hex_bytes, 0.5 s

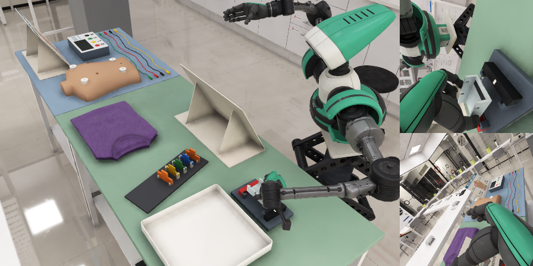R 151 536 1433, -73 24 -64, -66 -2 75, 96, tips 15 -12 123, 21 106 124, 4 106 125, -13 107 122, -28 104 102. L 224 914 827, -37 77 53, -82 0 -57, 35, tips 17 -14 124, 16 -83 126, 6 -45 63, -10 -43 56, -22 -42 51. Base. Camera 987, 0 62 78, 100 -1 0

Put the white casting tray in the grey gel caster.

800800800800800800000800800800800800800800800800800800800800800800860808877800800800CBD800800800800800800800800800800800800800800800800800800
